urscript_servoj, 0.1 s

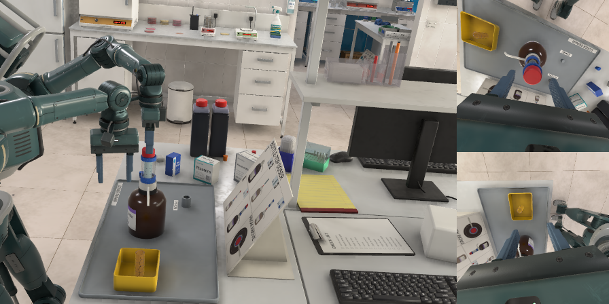R joints 144 48 -126 102 -57 91 119, 421 -257 309, 1 0 -100, -97 -23 -1, 57. L joints 125 6 -109 72 -52 89 -111, 474 -4 297, 0 0 -100, -17 99 0, 70. Torso joints 446. Base. Camera 629 -1419 891, 5 92 -39, 100 -2 9
servoj([2.5147, 0.8399, -2.1982, 1.7772, -0.9877, 1.5925, 2.0850]) # right
rq_move(123) # right
servoj([2.1856, 0.1126, -1.9083, 1.2605, -0.9137, 1.5481, -1.9412]) # left
rq_move(93) # left
set_torso([0.446])
set_base([0.000, 0.000, 0.0000])

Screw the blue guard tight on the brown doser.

servoj([2.5148, 0.8389, -2.1979, 1.7773, -0.9873, 1.5924, 2.0858]) # right
servoj([2.2323, 0.1546, -1.8810, 1.2971, -0.8934, 1.5918, -1.9305]) # left
